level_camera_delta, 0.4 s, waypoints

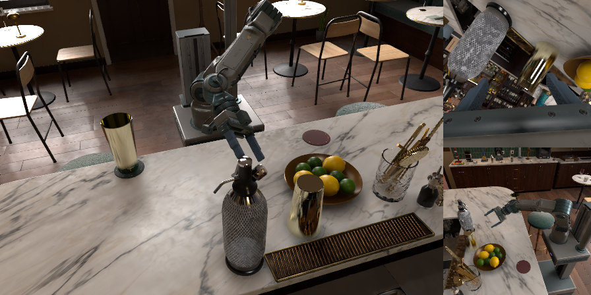R 53 550 702, 39 44 -81, 56 59 59, 93. Camera 706, -2 60 80, 100 4 0

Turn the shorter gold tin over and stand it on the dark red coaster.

R577512484509520431506
